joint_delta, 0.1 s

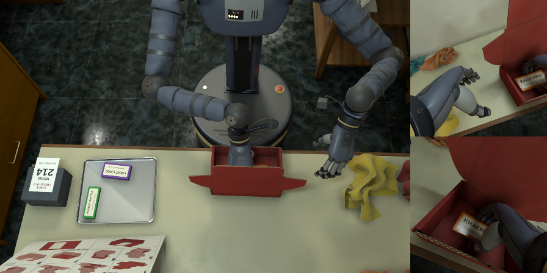R joints 56 12 -63 91 25 -83 65, 585 36 24, 0 14 -99, 100 1 0, 63, tips 15 6 124, 21 84 126, 4 85 126, -13 84 121, -28 83 109. L joints 40 47 -25 109 56 -80 46, 566 235 120, -1 -38 -93, -100 -6 3, 80, tips 15 1 124, 21 -94 125, 4 -94 126, -13 -94 122, -27 -92 108. Torso joints 614. Base. Camera 1015 6 1218, -42 -9 -90, -7 100 -7

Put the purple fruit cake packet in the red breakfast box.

R500500500500500500500502t500500500i500502500m500503500r500503500l500506500 L500500500500500500500499t500500500i500500500m500500500r500500500l499497498 B500500500
